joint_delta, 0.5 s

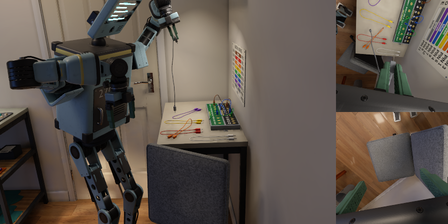R joints 132 58 -111 122 -75 86 -119, 377 -264 247, 0 0 -100, 1 100 0, 110. L joints 24 118 40 120 128 -99 -16, 276 343 499, 35 0 -94, 82 48 30, 11. Torso joints 498. Base. Camera 1125 -1091 637, -51 80 -32, 85 52 -6

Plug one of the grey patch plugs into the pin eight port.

L500500500500500500500489 B500500500
